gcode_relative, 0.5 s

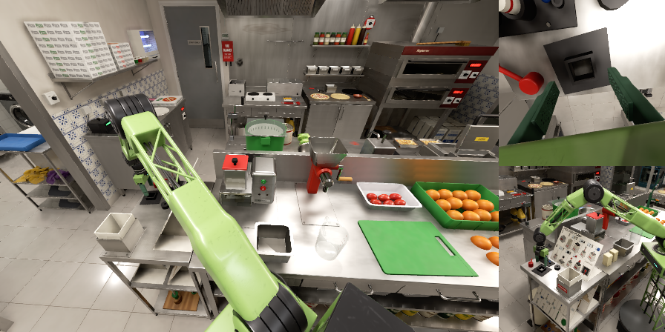R 1006 -49 78, 0 0 -100, -74 67 0, 76. Camera -1 131 871, 55 -58 -60, -73 -69 0

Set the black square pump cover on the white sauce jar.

G91 G1 X-0.3 Y0.1 Z-45.7
